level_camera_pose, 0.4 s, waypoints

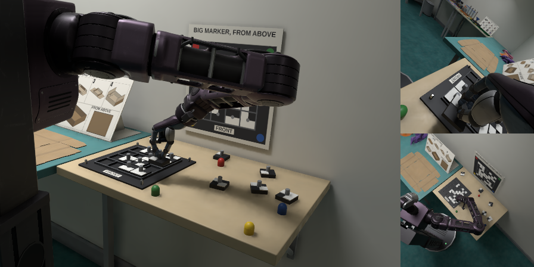R -89 322 880, -10 99 -4, -92 -8 39, 5, tips 13 31 105, 21 47 106, 5 49 105, -8 35 51, -18 34 46. Base. Camera 404, 2 28 96, 100 -6 0
R478580470490599496408492539005t500500500i500500500m500500500r500500500l500500500 B500500500

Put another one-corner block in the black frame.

R471586483484599497416488552000t500506498i499497499m500498499r500500499l500501499
